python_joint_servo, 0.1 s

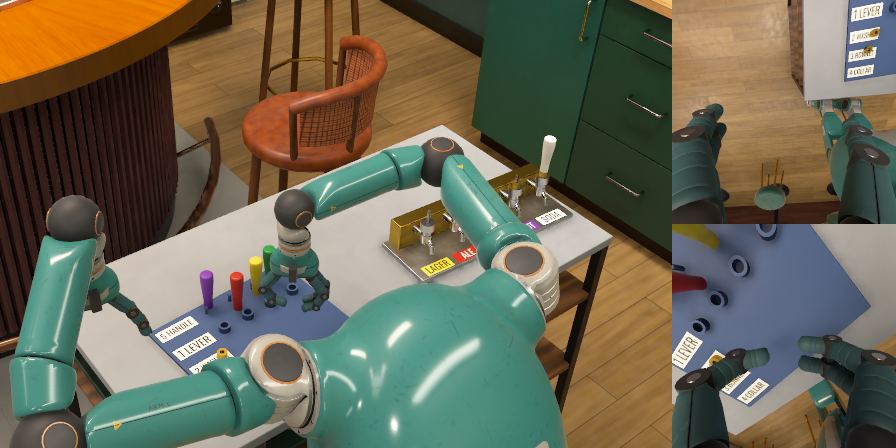R joints 112 38 -78 106 -86 86 34, 414 12 91, 0 -1 -100, -53 -85 1, 28, tips 0 -23 129, 12 22 131, -12 22 131. L joints 133 124 -75 123 -58 115 -56, 276 421 307, -1 -1 -100, 0 -100 1, 126, tips 0 75 145, 12 -74 147, -12 -74 147. Torso joints 415. Base. Camera -745 634 1335, 67 -41 -62, -50 -87 4
right.servo_j([1.956, 0.669, -1.361, 1.852, -1.505, 1.500, 0.592])
right.gripper.move(0.028)
right.move_thumb(0.000, -0.023, 0.129)
right.move_index(0.012, 0.022, 0.131)
right.move_middle(-0.012, 0.022, 0.131)
left.servo_j([2.324, 2.169, -1.311, 2.142, -1.015, 2.012, -0.978])
left.gripper.move(0.126)
left.move_thumb(0.000, 0.075, 0.145)
left.move_index(0.012, -0.074, 0.147)
left.move_middle(-0.012, -0.074, 0.147)
torso.move(0.415)
base.move(0.000, 0.000, 0.000)

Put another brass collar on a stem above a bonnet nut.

right.servo_j([1.978, 0.512, -1.370, 1.752, -1.530, 1.491, 0.626])
right.gripper.move(0.027)
left.servo_j([2.325, 2.170, -1.311, 2.142, -1.015, 2.012, -0.979])
